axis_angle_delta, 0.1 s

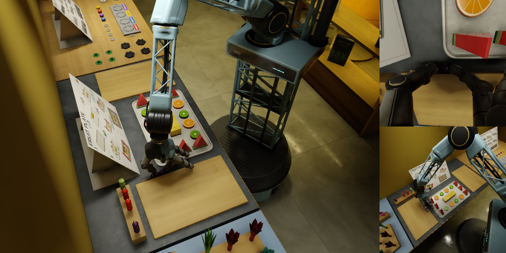R 742 -38 38, 6 -5 -100, -82 57 -8, 25, tips 0 -24 175, 30 125 157, 0 24 178, -30 124 157. Base. Camera 1249 510 1129, -52 -41 -75, -61 79 0

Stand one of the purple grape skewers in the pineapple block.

position: 1.7 -0.8 0.0; rotation: 0.10 -0.88 0.47 0.2; gripper: 2.8; thumb: 0.0 -0.2 0.1; index: 0.0 0.0 0.0; middle: 0.0 0.0 0.0; ring: 0.0 0.0 0.0
base: 0.0 0.0 0.0
